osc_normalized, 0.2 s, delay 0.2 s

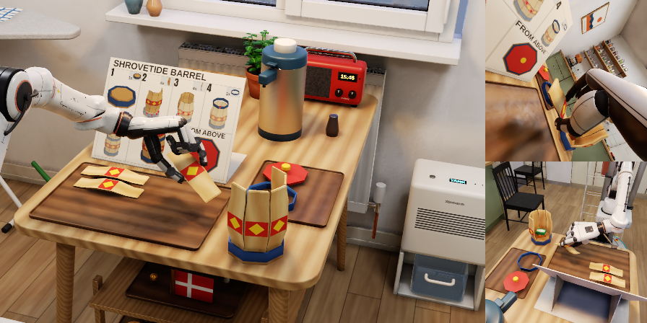R 737 -217 869, -8 -61 -79, 64 -64 43, 31, tips 21 31 177, 22 103 178, 9 64 89, -15 61 80, -31 59 72. Base. Camera -829 -774 1772, 85 23 -47, 28 -96 4

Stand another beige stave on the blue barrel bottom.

[-0.108, -0.057, 0.046, 0.038, -0.215, -0.259, 0.76, 0.000, 0.000, 0.000, 0.000, 0.000, 0.000, 0.000, 0.000, 0.000, 0.000, 0.000, 0.000, 0.000, 0.000, 0.000, 0.000, 0.000, 0.000]
